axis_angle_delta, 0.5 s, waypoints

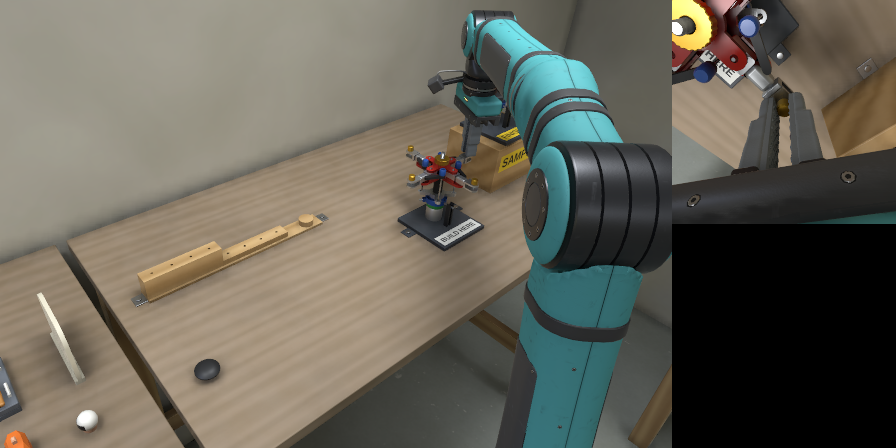R 545 -465 995, 0 -1 -100, 87 -50 0, 10. Camera 0 378 1499, 60 -54 -59, -66 -76 2

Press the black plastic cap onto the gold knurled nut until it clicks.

position: 0.0 0.2 1.1; gripper: 2.0
